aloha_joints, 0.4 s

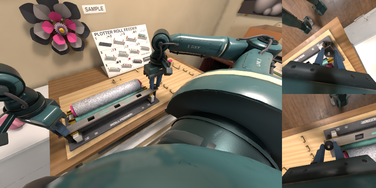R joints 46 93 -40 128 -85 93 50, 312 -381 966, 1 0 -100, 24 97 0, 28. L joints 95 22 -90 106 -84 91 -154, 389 27 964, -1 0 -100, 85 52 -1, 28. Torso joints 364. Base. Head -45 45. Camera 87 -58 1295, 50 -50 -71, -71 -71 0
[1.664, 0.377, -1.568, 1.856, -1.466, 1.581, -2.681, 0.26, 0.801, 1.632, -0.693, 2.237, -1.480, 1.625, 0.866, 0.26, 0.364, 0.000, 0.000, 0.000, -0.785, 0.787]

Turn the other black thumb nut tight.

[1.664, 0.377, -1.568, 1.855, -1.468, 1.581, -2.686, 0.00, 0.778, 1.638, -0.676, 2.241, -1.476, 1.617, 1.762, 0.00, 0.364, 0.000, 0.000, 0.000, -0.783, 0.787]
